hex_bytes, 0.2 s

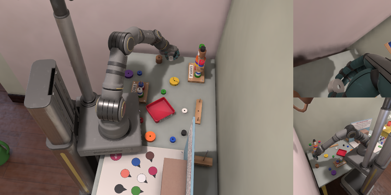R 130 1141 1051, 0 100 0, 97 0 25, 22, tips 13 20 104, 18 55 105, 4 55 106. Base. Camera 1961, -1 83 56, 100 1 0

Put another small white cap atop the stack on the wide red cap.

6D262775D80780A84AE7A800800800800800800800800800800800800
